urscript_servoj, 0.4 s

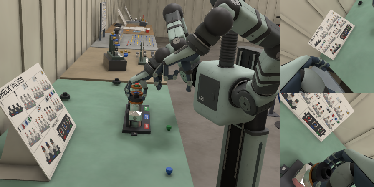R joints 157 6 59 123 68 -22 44, 414 -90 140, 0 0 -100, 85 -53 0, 45, tips 12 10 104, 18 67 106, 3 69 105, -10 63 102. L joints 162 35 28 65 59 -62 -90, 503 349 315, -1 0 -100, -82 57 1, 66, tips 13 0 105, 20 -79 106, 5 -78 106, -8 -34 55. Torso joints 621. Base. Camera 942 1082 547, -40 -87 -29, -91 41 5
servoj([2.7408, 0.1023, 1.0282, 2.1425, 1.1942, -0.3824, 0.7618]) # right
rq_move(112) # right
set_thumb([0.012, 0.010, 0.104]) # right
set_index([0.018, 0.067, 0.106]) # right
set_middle([0.003, 0.069, 0.105]) # right
set_ring([-0.010, 0.063, 0.102]) # right
servoj([2.8195, 0.6177, 0.4915, 1.1272, 1.0331, -1.0764, -1.5731]) # left
rq_move(46) # left
set_thumb([0.013, 0.000, 0.105]) # left
set_index([0.020, -0.079, 0.106]) # left
set_middle([0.005, -0.078, 0.106]) # left
set_ring([-0.008, -0.034, 0.055]) # left
set_torso([0.621])
set_base([0.000, 0.000, 0.0000])

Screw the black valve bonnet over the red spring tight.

servoj([2.7284, -0.0566, 0.9767, 1.9980, 1.2736, -0.5855, 0.9961]) # right
rq_move(109) # right
set_thumb([0.013, 0.010, 0.104]) # right
set_index([0.018, 0.068, 0.106]) # right
set_middle([0.003, 0.070, 0.105]) # right
set_ring([-0.010, 0.064, 0.102]) # right
servoj([2.8216, 0.6187, 0.4954, 1.1325, 1.0347, -1.0724, -1.5701]) # left
set_base([0.000, 0.000, 0.0002])
